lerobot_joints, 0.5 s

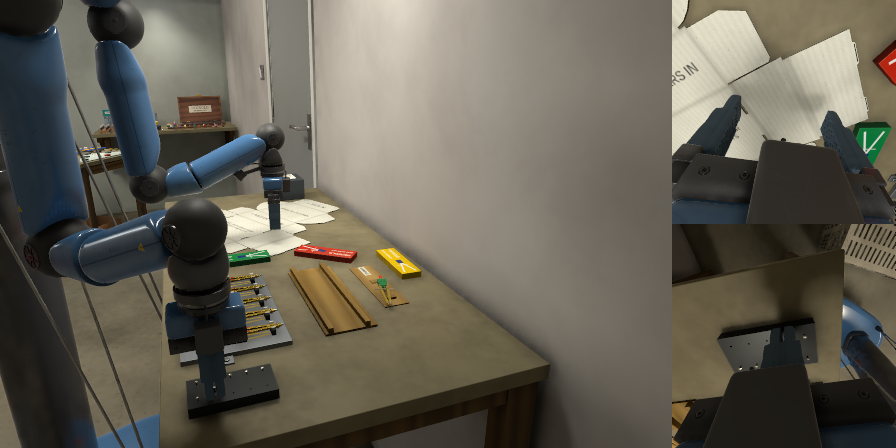R joints 38 -7 119 0 -111 40, 317 -400 42, 0 0 -100, -98 -20 0, 3. L joints 13 -2 116 0 -114 -13, 400 286 57, 0 0 -100, 0 -100 0, 94. Torso joints 686. Base. Camera 420 -941 441, 11 94 -31, 99 -13 -2
{"right_j1.pos": 38.1, "right_j2.pos": -7.4, "right_j3.pos": 118.6, "right_j4.pos": 0.2, "right_j5.pos": -110.9, "right_j6.pos": 40.3, "right_grip.pos": 3, "left_j1.pos": 12.5, "left_j2.pos": -2.4, "left_j3.pos": 116.3, "left_j4.pos": 0.0, "left_j5.pos": -113.9, "left_j6.pos": -12.5, "left_grip.pos": 100, "t1.pos": 685.6, "forward.pos": 0.0, "left.pos": 0.0, "turn_left.pos": 0.0}

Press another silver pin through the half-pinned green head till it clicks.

{"right_j1.pos": 28.0, "right_j2.pos": -12.7, "right_j3.pos": 126.4, "right_j4.pos": 0.2, "right_j5.pos": -113.5, "right_j6.pos": 50.5, "right_grip.pos": 0, "left_j1.pos": 12.5, "left_j2.pos": -2.4, "left_j3.pos": 116.3, "left_j4.pos": 0.0, "left_j5.pos": -113.9, "left_j6.pos": -12.5, "left_grip.pos": 100, "t1.pos": 685.6, "forward.pos": 0.0, "left.pos": 0.0, "turn_left.pos": 0.0}
